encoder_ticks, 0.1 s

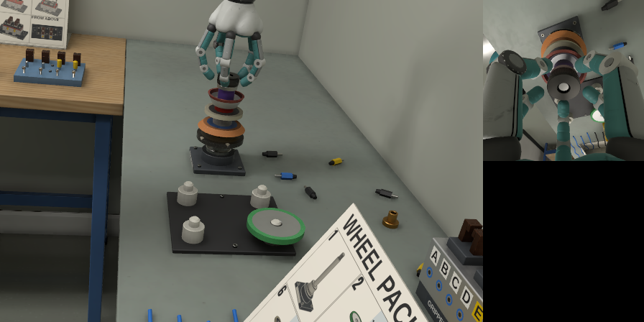R joints -6 42 83 0 55 102, 677 64 1022, 0 0 -100, -11 -99 0, 56, tips 0 -36 146, 35 -11 146, 21 29 146, -21 29 146, -34 -11 146. Torso joints 772. Base. Camera 45 -884 1384, 53 73 -43, 84 -53 14
1982,2527,2991,2049,2675,3208,56,0,-36,146,35,-11,146,21,29,146,-21,29,146,-34,-11,146,772,0,0,2048

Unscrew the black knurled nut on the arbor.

1981,2526,2994,2045,2670,3507,56,0,-36,146,35,-11,146,21,29,146,-21,29,146,-34,-11,146,772,0,0,2048
